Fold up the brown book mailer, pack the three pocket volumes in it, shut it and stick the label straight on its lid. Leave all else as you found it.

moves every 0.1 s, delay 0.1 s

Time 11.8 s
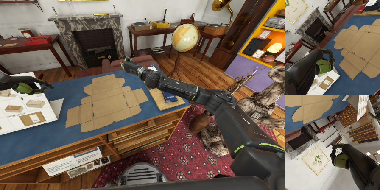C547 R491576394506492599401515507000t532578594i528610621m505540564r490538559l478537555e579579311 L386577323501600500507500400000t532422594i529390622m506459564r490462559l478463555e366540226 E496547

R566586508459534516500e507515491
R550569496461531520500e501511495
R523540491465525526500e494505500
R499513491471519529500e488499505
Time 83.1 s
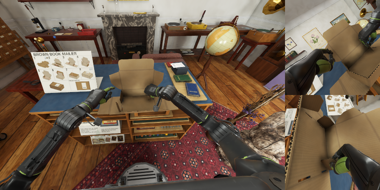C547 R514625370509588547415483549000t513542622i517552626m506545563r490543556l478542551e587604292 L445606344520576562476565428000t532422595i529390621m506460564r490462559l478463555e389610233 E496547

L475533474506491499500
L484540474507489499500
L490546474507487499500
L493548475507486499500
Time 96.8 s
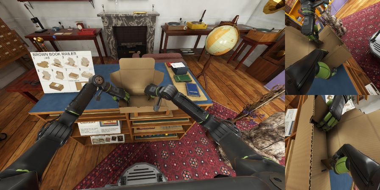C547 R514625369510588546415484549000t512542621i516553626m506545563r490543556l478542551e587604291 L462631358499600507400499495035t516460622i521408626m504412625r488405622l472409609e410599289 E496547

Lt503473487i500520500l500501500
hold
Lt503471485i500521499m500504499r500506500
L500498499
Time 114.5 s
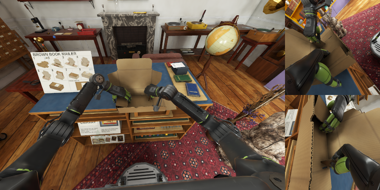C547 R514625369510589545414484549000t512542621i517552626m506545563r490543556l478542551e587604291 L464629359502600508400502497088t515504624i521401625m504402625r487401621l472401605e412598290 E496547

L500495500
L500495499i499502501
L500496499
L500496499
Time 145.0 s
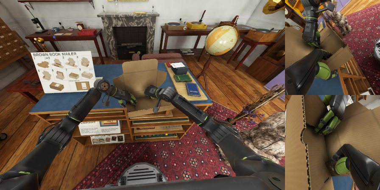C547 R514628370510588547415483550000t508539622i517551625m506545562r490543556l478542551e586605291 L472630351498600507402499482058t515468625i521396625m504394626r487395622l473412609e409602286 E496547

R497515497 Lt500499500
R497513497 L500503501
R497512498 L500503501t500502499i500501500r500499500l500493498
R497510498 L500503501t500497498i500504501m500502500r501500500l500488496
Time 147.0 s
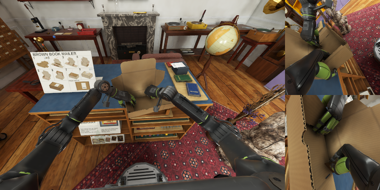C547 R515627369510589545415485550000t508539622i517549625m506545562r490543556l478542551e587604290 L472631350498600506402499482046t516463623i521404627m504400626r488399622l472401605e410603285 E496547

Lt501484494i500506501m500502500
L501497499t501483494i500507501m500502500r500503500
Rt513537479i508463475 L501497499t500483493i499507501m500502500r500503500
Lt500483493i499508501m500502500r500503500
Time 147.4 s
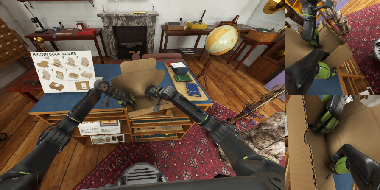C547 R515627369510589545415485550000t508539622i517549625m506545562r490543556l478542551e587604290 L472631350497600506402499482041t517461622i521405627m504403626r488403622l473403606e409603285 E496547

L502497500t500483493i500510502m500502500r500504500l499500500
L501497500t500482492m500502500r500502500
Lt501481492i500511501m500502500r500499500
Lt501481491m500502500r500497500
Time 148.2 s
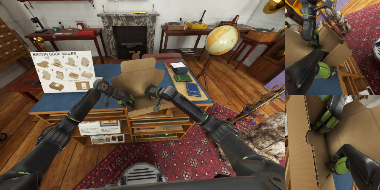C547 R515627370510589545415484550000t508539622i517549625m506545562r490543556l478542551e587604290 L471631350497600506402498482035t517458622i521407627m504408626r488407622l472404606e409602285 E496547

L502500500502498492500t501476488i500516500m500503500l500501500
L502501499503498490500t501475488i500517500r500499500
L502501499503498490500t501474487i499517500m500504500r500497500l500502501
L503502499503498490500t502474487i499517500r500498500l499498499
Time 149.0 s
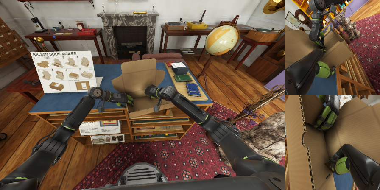C547 R515627370511589545415485550000t508538622i517549625m506545562r490543556l478542551e587604290 L471633350519597513405522476029t515455621i522411627m504411626r488411622l473408608e406609275 E496547

L504503500501499496500m500503500l500498499
hold
Lr500504500
L505503501r500506500
Lr500502500
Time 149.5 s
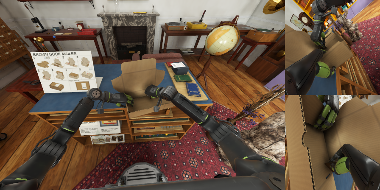C547 R515627370511588545415485550000t508538622i517549625m506545562r490543556l478542551e587604290 L471632350521597513406524475029t515456621i522411627m504411626r488409622l473407608e406609275 E496547

Lr500496500
hold
Lt503475487
Lr500504500
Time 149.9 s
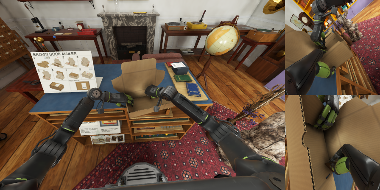C547 R515627370511588545415485550000t508538622i517549625m506545562r490543556l478542551e587604290 L471632350521597513406524476029t516456621i522412627m504411626r487407622l473407608e406609275 E496547

L506503501i499515499r500505500
Lr500502500
Lr500496500
hold
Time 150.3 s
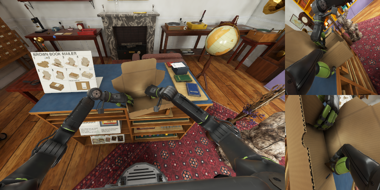C547 R515627370511588545415485550000t508538622i517549625m506545562r490543556l478542551e587604291 L472632350521597513406524475029t516456621i521412627m504412626r487410622l473407608e406609275 E496547

Rt515538478i508465476 Li499514500
Lr500504500
Lt502479490i499512500
L505502500500499499500t501491496i500505500m500501500r500501500l500499500
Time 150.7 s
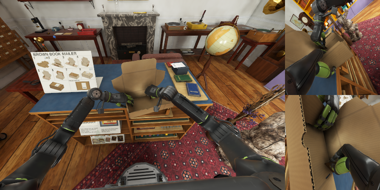C547 R515627370511588545415485550000t508538622i517549625m506545562r490543556l478542551e587604291 L472632350521597513406524475029t516456621i521412627m504412626r488410622l473407608e406609275 E496547

L505502499500499500500t500501500i500499500m500499500r500496500
L504502498500499501500r500498500
L503502497499499501500r500503500l500501500
L502502497499500501500t500508501i500496499m500501499r500505500l499504502
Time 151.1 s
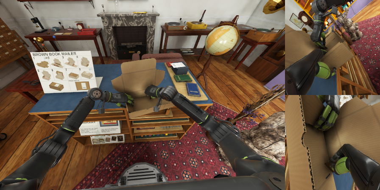C547 R515627370511589545415485550000t509538623i517549625m506545562r490543556l478542551e587604290 L472632349519597513406522474036t515461623i521410627m504410626r488409622l473407608e406609275 E496547

L501502498500500501500t500501499i500499499m500503499
L502501499500500502500t501491497i499504500m500504500
L503500500t502479492i499510501m500504500
L504499500499500501500t502479492i500509501m500504500
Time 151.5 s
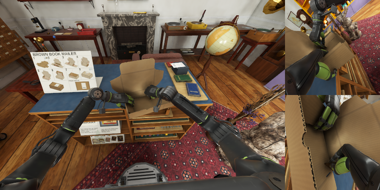C547 R514627369510589545415485550000t509538622i517548624m506545562r490543556l478542551e587604290 L472632349517598512405520474036t516464623i521412626m504413625r488413622l472411609e406609276 E496547

L505498501500500501500t501485494i500504500m500502500
L506496502500500501500t500491497i500501500r500501500l500501500
L507496502500500501500t499495498i500498499m500499500
Rt515539477i508466477 L507496501t498497499i500497499m500498500
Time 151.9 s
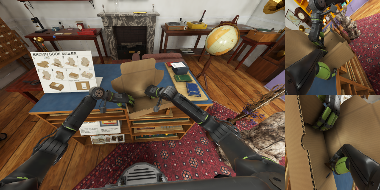C547 R515627370511589545415485550000t509538623i517548624m506545562r490543556l478542551e587604290 L473632349514598511405517474037t517466623i521413626m504414625r488413622l473412609e407608277 E496547

L506496501500500501500t498497499i500496499m500498500
L506496501t498496499i500497500
L506496502500499501500t498493498i500499500
L505496502t499485496i500502501
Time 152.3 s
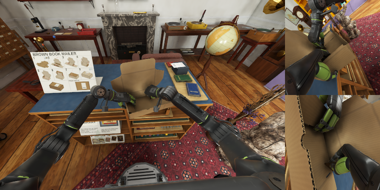C547 R515627369511589545415485550000t509538622i517548624m506545562r490543556l478542551e587604290 L475631349512599510405515473048t516473625i521409626m504411625r488413622l473412609e408608278 E496547

L505496502501500501500t501481495i499506501m500505500
L506496501501501501500t502473491i499509500m500507499
L507496501500500501500t501473490i500508500
L507496502500500501500t500476492i500504500m500504500
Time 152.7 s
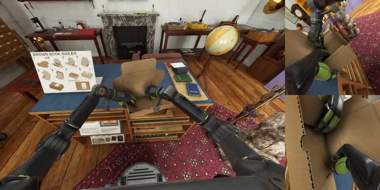C547 R515627370511589545415485550000t508538623i517549625m506545562r490543556l478542551e587604290 L475630350510599510405512473040t517471624i521416626m504416625r488413622l473412609e409607280 E496547

L509495502t499482494i500498500m500500501
L510494502501500500500t498487497i500494500m500498501
L510494502501500500500t497490497i500493499m500497500
L509496502t497489498m500497500
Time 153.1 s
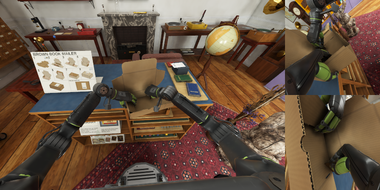C547 R515627370511588545415485550000t508538623i517549625m506545562r490543556l478542551e587604290 L477629350508599509404510472049t517477625i521411626m504414626r488413622l473412609e410606281 E496547

L506497502t498485497i500499500
Lt500477495i500504501m500502500r500501500
Ri508467478 Lt501469491i500508501m500505499r500502500
Lt501464488i500510500m500506499r500503500
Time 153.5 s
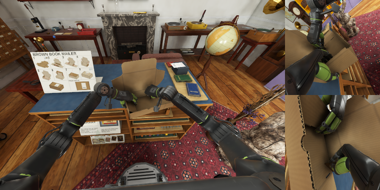C547 R515627370511588545415485550000t508538623i517549625m506545562r490543556l478542551e587604290 L477629350508599509404510472049t517478626i521413626m504415625r488413622l473412609e410606282 E496547

L503497501498501498500t503454480i500515499m500508498r500505499
L501495501496501496500t503452478i499515499m500509499r500503500
L502494501496501495500i499513499m500508499r500499500
L503494501497501495500r500497500
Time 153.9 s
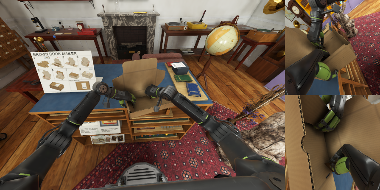C547 R515627370511588546415485550000t508538623i517549625m506545562r490543556l478542551e588604290 L475629350510599504404510472030t518467624i520421626m504422624r488417622l473412609e410605282 E496547

L504495501
L505496501500500499500r500501500
L505497501501500500500t502465481i500511499r500504500
L504497501502500500500m500504499r500503500
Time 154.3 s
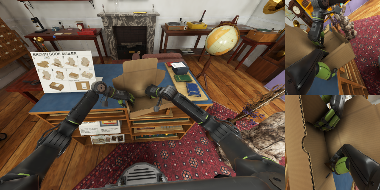C547 R515627370511588546415484550000t508538623i517549625m506545562r490543556l478542551e588604290 L474629350510599502404510473027t518464623i520421626m504421624r488417622l473412609e410605282 E496547

Rt516540476 L503498500r500498500
L503498500502500499500t502467482m500505499
L503498500502500500500t503462481i500518496m500512498r500506500l500504500
L502498500r500506500l500507500
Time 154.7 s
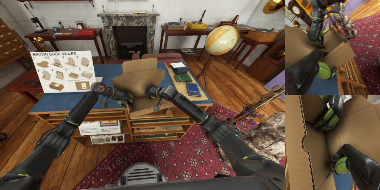C547 R515627370511588545415484550000t509538623i517549625m506545562r490543556l478542551e587604290 L473630349509599504404510473025t518461622i521421626m504422625r488417622l473413609e409605281 E496547

L502499500501500500500i500518496r500506499l500506500
L501499500502500500500m500511497r500506499
L501499499502500500500
L500499499502500500500i499518496m500512497r500502500
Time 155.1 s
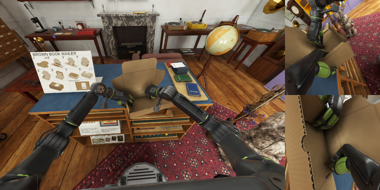C547 R515627370511589545415485550000t509538623i517549625m506545562r490543556l478542551e587604290 L472630349508600505404509473022t518459623i521421626m504422625r487423621l473419609e408605281 E496547

L500498500r500499500
hold
L501496501i500519496m501512496r500501500
Lr500504500
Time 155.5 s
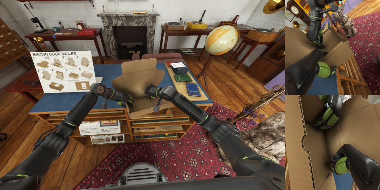C547 R515627370510589545415484550000t509538623i517549625m506545562r490543556l478542551e587604290 L472630349508600506404509473021t518458623i520421626m504422625r487422621l473419609e407605280 E496547

hold
Lr500501500
Lr500498500
hold
Lr501502500
L501496500501499498500r501504500
L501496500502499496500
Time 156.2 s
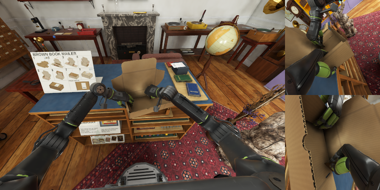C547 R515627370510589545415484550000t509538623i517549625m506545562r490543556l478542551e587604290 L472630349508600506404509473021t518458623i521421626m504422625r488423621l473419609e407605280 E496547

L500496500503500495500r499500500
L500495500504500495500
Ri508467479 L500495500504500495500
L501495500504500494500t502468481m500513496r501502500
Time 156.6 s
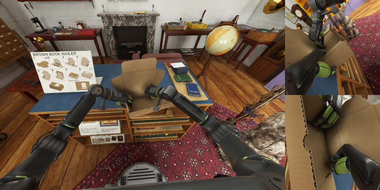C547 R514627370510589545415484550000t509538622i517549625m506545562r490543556l478542551e587604290 L471630349513599509405515474020t518457623i521421626m504422625r487422622l473419609e406607278 E496547

L501495501504500494500
L500495501503500494500
hold
L501495501
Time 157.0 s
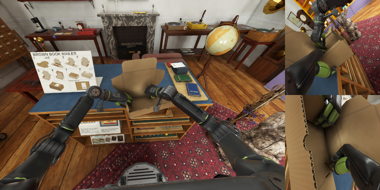C547 R514627370510588545415484550000t509539622i517549625m506545562r490543556l478542551e587604290 L471629349519598512406521474020t518457622i521421626m504422625r488422622l473419609e405608276 E496547

L502495500502499498500
L501495500
hold
L501495501501500498500
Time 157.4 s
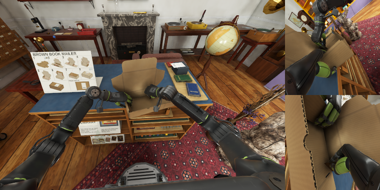C547 R514626370510588545415484550000t509539622i517549625m506545562r490543556l478542551e587604290 L471629349519597512406521474020t518457622i521421626m504422625r488422622l473419609e405608275 E496547

L501495501
hold
hold
R497507497 L498495503501501498500
R496507497 L495496506501503498500
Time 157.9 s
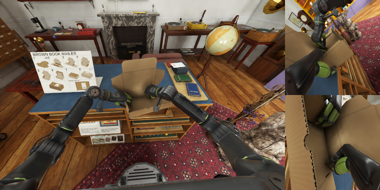C547 R514626370510588545415484550000t509539622i517549625m506545562r490543556l478542551e587604290 L471629349519598512406521474020t518457622i521421626m504422625r488422622l473419609e405608276 E496547

R495507498 L493496509502504497500
R494507498 L492497511502505497500
R494507497 L492497511502506497500
R494506496 L491497512502506497500t503469483r500501499
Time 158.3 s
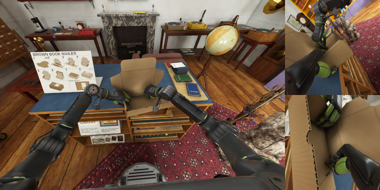C547 R513627370510589545415484550000t509539622i517549625m506545562r490543556l478542551e586604291 L467629352520597511404522481020t518457622i520421626m504422625r488423622l473419609e405605279 E496547

R494506496 L491497512501506497500
R493505496 L491497513501507497500
R493505496 L491498513502507498500t502469482r500503500
R493505496 L492498512502506498500
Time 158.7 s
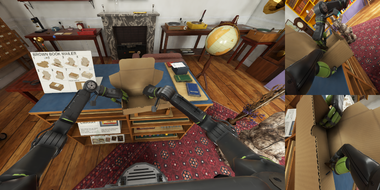C547 R511627369510589545415484550000t509539622i517549625m506545562r490543556l478542551e584605291 L462630357522597509403523490019t518457623i520422626m504423625r488423621l473419609e407602284 E496547

R493505496 L493498511501506497500
R493504496 L494498510501505497500r499500500
R494504496 L495497509502504497500
Rt517540475i508468479 L497496507502503498500
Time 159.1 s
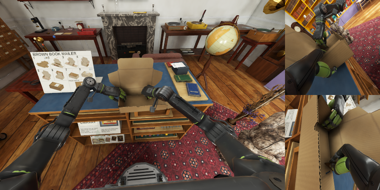C547 R509627369510589545415485550000t509539622i517549625m506545562r490543556l478542551e583605291 L459631361524597508403524498019t518457623i520422626m504423625r487423622l473419609e409599288 E496547

R496504497 L500496504501502498500
R497504497
hold
L502497500
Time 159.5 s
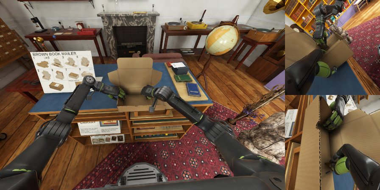C547 R509627369510589545415484550000t509539622i517549625m506545562r490543556l478542551e583606292 L457631362524597507403524501019t518457623i520422626m504423625r487423622l473419609e410597289 E496547

Lt501476488i500514498m500510497
Lt500492497i500505500m500503499
R498503497 L503497501501500499500t500501500i500499500m500499500r500499500l500499500
L503497500500500500500t500502500i500498500m500498500r500497500
R498502498 L503498500500499502500l500502500
L503499499500499505500r500501500l500505500
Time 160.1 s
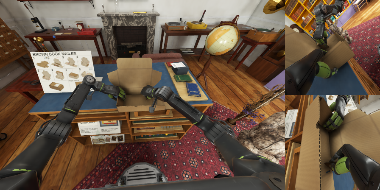C547 R508627368510589545415485550000t509539622i517549625m506545562r490543556l478542551e583606292 L458630362523597507403523501029t519464624i521419626m504420625r487421622l473418609e410597290 E496547

L504500498499498509500t499495498r500505500l500508500
R499501499 L505500498498498511500t499493498r500508500
R499500499 L505500498499498512500t500492498
L505500498499498513500t500491497i500501500m500501500r500506500
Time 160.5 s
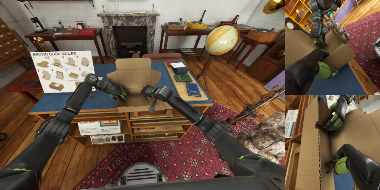C547 R508627369510589545415485550000t509539622i517549625m506545562r490543556l478542551e583605292 L459630362510599506401510498031t518465625i521419626m504420625r487425622l473426609e410596291 E496547

R499500499 L505501497498497513500t500489496i500504500m500504500l500501500
L505500498498497512500t500488496i500507500m500507500r500504500
L505500498499498510500t499488496i500508500m500508500
R498500498 L504500498499499506500t499487496i500506500m500506500
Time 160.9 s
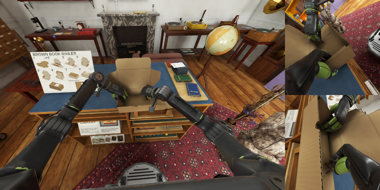C547 R508627369510589545415485550000t509539622i517549625m506545562r490543556l478542551e583605292 L459630361491600504401492494025t519465624i521424626m504425625r487429622l473427609e412593293 E496547

Lt499486495i500506500m500505500
R498500498 Lt500485494i500505499m500504499
Lt500484494i500505499m500504499
Lt500484494i500505499m500504499
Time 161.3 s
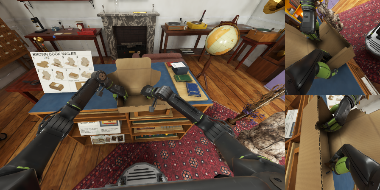C547 R508627369510589545415485550000t509539622i517549625m506545562r490543556l478542551e583605292 L460630361488599503401488494021t518464624i521427626m504428625r487430622l473427609e412593294 E496547

Lt500483494m500504499r501500499
Lt500483493i500505499
Lt500482493i500506499m500505499r500499500
hold
